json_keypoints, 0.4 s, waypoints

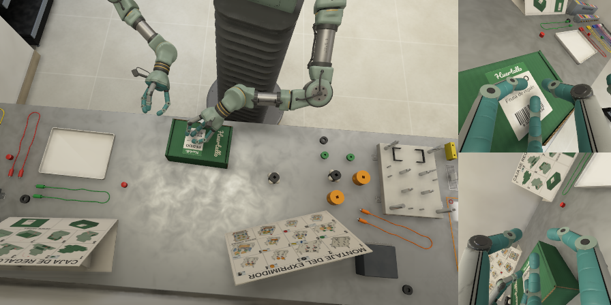R 565 -256 170, 98 13 -17, -17 -2 -99, 44, tips 0 -30 146, 26 15 147, -26 15 146. L 593 -84 112, 65 -54 -53, 1 -69 72, 25, tips 0 21 146, 18 -10 146, -17 -9 146. Base. Camera 926 162 1149, -29 -8 -95, -33 94 2
{"right": {"points": [448.0, -271.0, 190.2, 570.7, -255.3, 201.4, 559.9, -256.5, 138.3], "thumb": [0.0, -29.9, 146.5], "index": [26.0, 15.0, 146.8], "middle": [-26.2, 14.8, 146.4]}, "left": {"points": [514.0, -19.3, 175.2, 592.7, -100.0, 128.0, 592.4, -68.6, 95.5], "thumb": [0.0, 20.9, 146.4], "index": [18.3, -10.3, 146.5], "middle": [-17.5, -9.1, 145.7]}, "base": [0.0, 0.0, 0.000]}

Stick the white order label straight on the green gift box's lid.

{"right": {"points": [448.0, -271.0, 190.2, 570.8, -255.3, 201.4, 559.9, -256.4, 138.1], "thumb": [0.0, -30.0, 146.4], "index": [25.7, 15.1, 146.8], "middle": [-26.0, 14.5, 146.4]}, "left": {"points": [514.2, -19.3, 180.6, 592.9, -100.3, 133.8, 592.6, -67.9, 100.3], "thumb": [0.0, 21.1, 146.4], "index": [18.6, -10.4, 146.6], "middle": [-18.4, -10.6, 146.3]}, "base": [0.0, -0.1, 0.000]}
